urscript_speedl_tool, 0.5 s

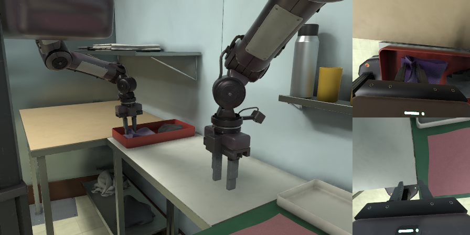R 112 295 598, -1 100 0, 48 0 -88, 42. L -206 355 1203, 3 100 1, 85 -3 53, 26. Base. Camera 388, 0 24 97, 100 0 0

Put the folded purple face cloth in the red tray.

speedl(in_tool([0.000, 0.001, 0.000, 0.00, 0.00, 0.00]), a=5) # right
rq_move(158) # right
speedl(in_tool([0.000, -0.014, -0.002, 0.26, 0.00, 0.00]), a=5) # left
rq_move(171) # left
set_base([0.000, 0.000, 0.000])
